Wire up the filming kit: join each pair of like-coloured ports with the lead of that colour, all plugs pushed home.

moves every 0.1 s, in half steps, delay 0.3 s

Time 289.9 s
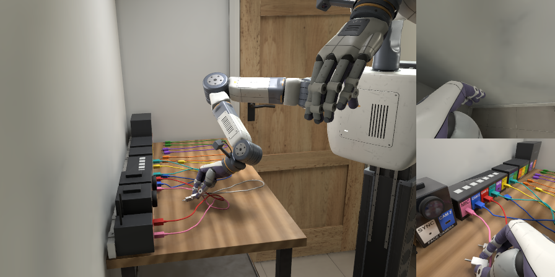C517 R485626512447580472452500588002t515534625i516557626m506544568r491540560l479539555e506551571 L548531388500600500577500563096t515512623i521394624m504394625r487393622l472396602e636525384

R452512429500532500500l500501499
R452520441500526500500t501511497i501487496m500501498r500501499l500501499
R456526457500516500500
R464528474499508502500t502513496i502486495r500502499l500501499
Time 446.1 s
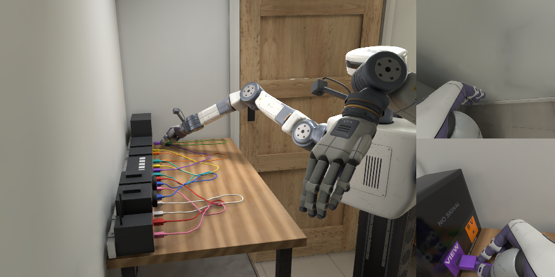C517 R439631669425565489485500599000t515536625i518551626m506544565r490540558l479540553e546567619 L548570388500600500577500563096t515512623i521394624m504394625r487393622l472396602e636564384

R489494479
R484498481i504477489r500502499
hold
hold
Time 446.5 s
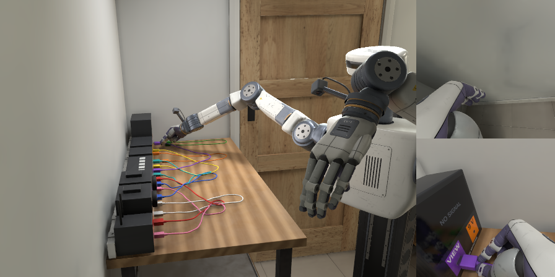C517 R439631669425566490486499599000t514537624i517551626m506544563r490541557l478541552e547566619 L548570388500600500577500563096t515512623i521394624m504394625r487393622l472396602e636564384

R485508486
hold
hold
R481512481
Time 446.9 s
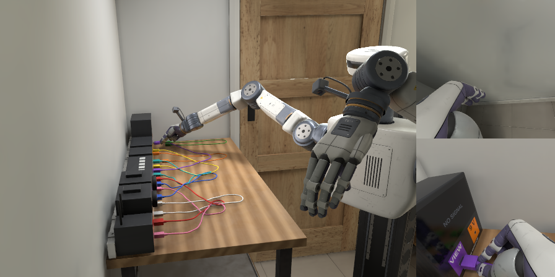C517 R439629668425566491487499599000t513537624i517552626m506545563r490543556l478542551e547566619 L548570388500600500577500563096t515512623i521394624m504394625r487393622l472396602e636564384

R477514477
R475516476
R472516474
R470512472
R470508472
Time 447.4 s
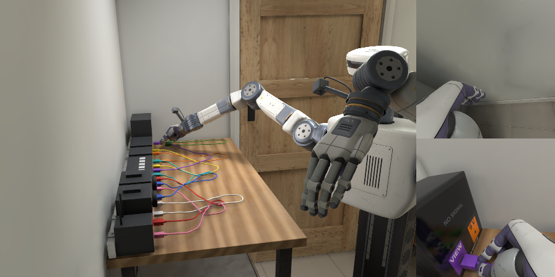C517 R439630668425566491487498599000t513538624i516552626m506545563r490543556l478542551e547567619 L548570388500600500577500563096t515512623i521394624m504394625r487393622l472396602e636564384

R472510476t504515494i504480492
Rt503509497i503485495m500500501r500500501
R482510487t502505498i502489496m500500503r500499503l501499502
R493506496m500499504r500499504l501499503
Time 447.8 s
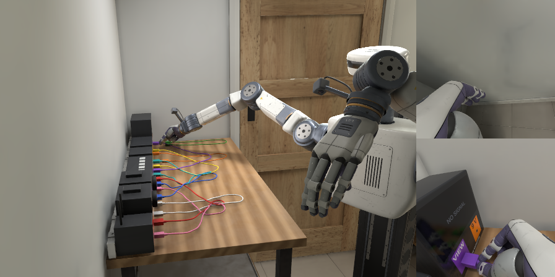C517 R438630667425566492488498599000t514540624i516553626m506545563r490543556l478542551e546567619 L548570388500600500577500563096t515512623i521394624m504394625r487393622l472396602e636564384

R497506498t503506499i502487496m500499504r500499503
Rt502508498i502487496
Rt502510497i502486495
Rt502511496i502484494
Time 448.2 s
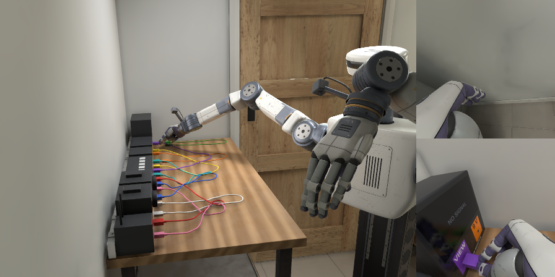C517 R437630667425565490486499599000t513539624i516553626m506544566r490542559l479541554e546567618 L548570388500600500577500564096t515512623i521394624m504394625r487393622l472396602e636564384

Rt503511496i503483494m500501499r500500499
R494506494t503509497i503486495m500501500r499500500
R496504495t502499499i501498498m500500503r500500502l500500502
R497502498t501488501i499513500m500500506r500499505l500500503
R498500496t500484500i497521500r500500504
R499500497t500485501i498521498m500500504r500500502
